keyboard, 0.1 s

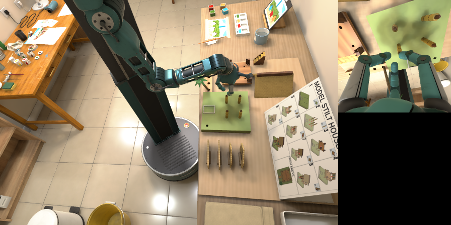R 127 838 627, 1 100 -2, -79 -1 -62, 22, tips 0 -18 152, 18 10 152, -16 9 152. Base. Camera 975, -17 83 53, 98 20 0

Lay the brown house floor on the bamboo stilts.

> d6 w21 q2 j1 z8 index -1 -1 0
